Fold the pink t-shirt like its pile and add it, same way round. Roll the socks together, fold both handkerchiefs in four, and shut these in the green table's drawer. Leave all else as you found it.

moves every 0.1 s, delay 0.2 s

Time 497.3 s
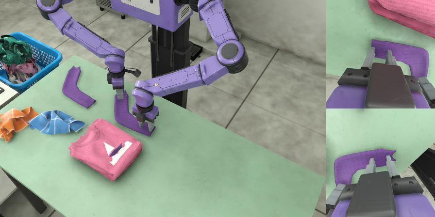C550 R446751488500600500491500600034e381662529 L477752442500600500412500547034e552659445

R501506501 L500504500
R500505500 L500503500
R499505500 L500503500500500500497
R500504500500501500497 L500503500
R500503500
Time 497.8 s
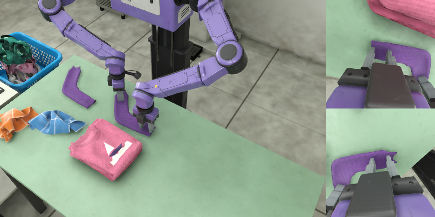C550 R446754488500600500491500600034e382664529 L477754442500600500412500547034e551660445

hold
hold
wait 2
R500502500500500500503 L500502500
R500502500500500500494 L500502500500500500494
hold
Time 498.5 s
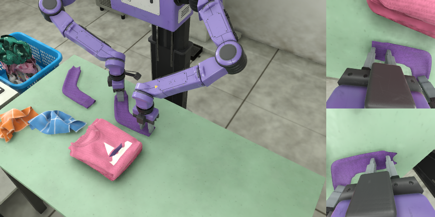C550 R446755488500600500492500600031e382664529 L477755442500600500412500547031e551660445

R500502499500500500490 L499502501500500500493
R500502498 L498502501
R500502497500500500494 L497502502500500500494
R500502495 L496502502
R500502495500500500496 L496502502500500500495
